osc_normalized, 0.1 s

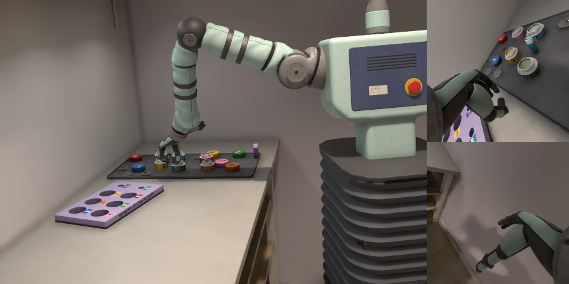R 378 -136 163, 0 0 -100, 100 0 0, 81, tips 13 -10 103, 18 89 104, 3 90 105. L 256 626 55, 0 0 -100, -59 -81 0, 6, tips 14 -26 91, 15 -53 91, 5 -36 62. Base. Camera -1373 551 544, 97 -4 -25, -7 -99 -8

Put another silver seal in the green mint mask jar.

[0.000, 0.000, 0.000, 0.000, 0.000, 0.000, -1.00, 0.000, 0.000, 0.000, 0.000, 0.000, 0.000, 0.000, 0.000, 0.000, -0.003, 0.008, -0.004, 0.000, 0.000, 0.000, 0.87, 0.000, 0.000, 0.000, 0.000, 0.000, 0.000, 0.000, 0.000, 0.000, 0.000, 0.000, 0.000]
